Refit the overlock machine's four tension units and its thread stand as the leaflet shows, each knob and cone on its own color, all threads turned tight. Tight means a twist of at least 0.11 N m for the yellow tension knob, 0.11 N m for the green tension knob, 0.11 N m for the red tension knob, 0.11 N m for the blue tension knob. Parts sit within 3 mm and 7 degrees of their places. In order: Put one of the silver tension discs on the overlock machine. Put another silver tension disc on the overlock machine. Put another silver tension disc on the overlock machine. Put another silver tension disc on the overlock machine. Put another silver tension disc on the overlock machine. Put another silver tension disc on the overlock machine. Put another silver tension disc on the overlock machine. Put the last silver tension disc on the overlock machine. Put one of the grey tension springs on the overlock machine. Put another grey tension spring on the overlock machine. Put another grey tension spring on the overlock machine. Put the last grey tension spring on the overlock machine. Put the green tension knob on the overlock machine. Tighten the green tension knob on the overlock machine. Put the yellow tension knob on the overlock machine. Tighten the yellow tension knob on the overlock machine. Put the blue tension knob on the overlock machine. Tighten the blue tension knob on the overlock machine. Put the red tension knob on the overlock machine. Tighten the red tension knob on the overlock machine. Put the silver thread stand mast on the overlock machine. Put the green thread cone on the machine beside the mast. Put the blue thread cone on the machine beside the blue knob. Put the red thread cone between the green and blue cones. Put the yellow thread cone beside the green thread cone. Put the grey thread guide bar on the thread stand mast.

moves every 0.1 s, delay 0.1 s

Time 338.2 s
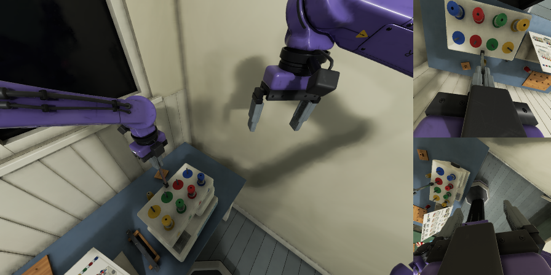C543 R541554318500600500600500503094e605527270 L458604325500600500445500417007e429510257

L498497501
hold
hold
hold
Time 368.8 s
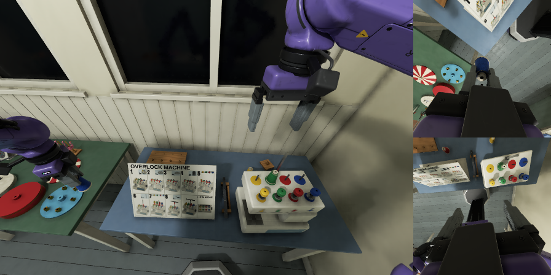C543 R541554318500600500600500503094e605527270 L386612316499600500540500408028e418511253

hold
hold
hold
B500500498
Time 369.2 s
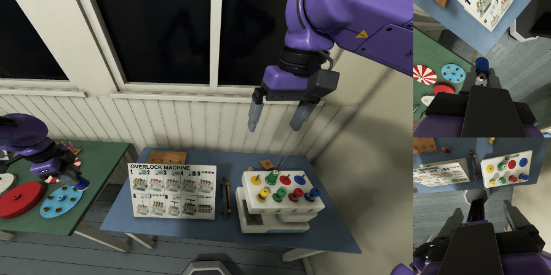C543 R541554318500600500600500503094e605527270 L386612316500600499539500408028e418511253

B500500491
B500500480
R501500500 L501500501 B500500468
B500500457
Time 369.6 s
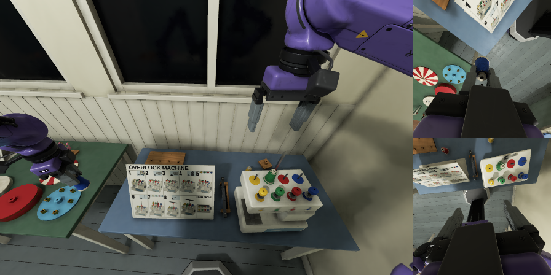C543 R541554318500600500600500503094e606527269 L386612316500600499539500408028e419511254

L502499501 B500500447
L502499501 B500500438
R502500499 B500500431
B500500425
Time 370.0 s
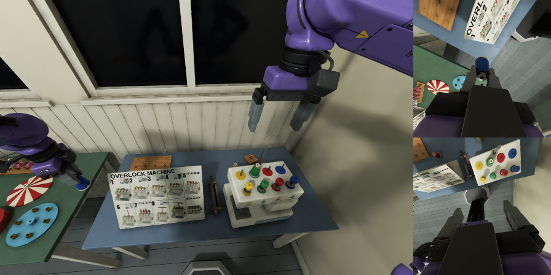C543 R542554318500600500600500503094e606527267 L387612316500600499539500408028e419511255

B500500420
B500500416
L501499500 B500500413
B500500412
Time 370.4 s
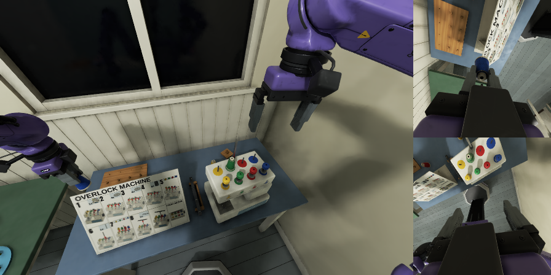C543 R542554317500600500600500503094e607527266 L387612316500600499539499408028e419511256

B500500413
B500500416
B500500420
B500500425
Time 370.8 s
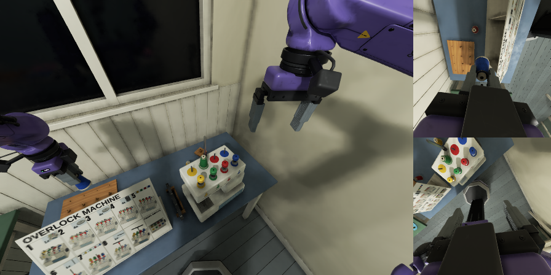C543 R542554317500600500600500503094e606527267 L387612316499600499539499408028e419511256

B500500431
B500500438
L499500499 B500500447
R499500500 B500500458
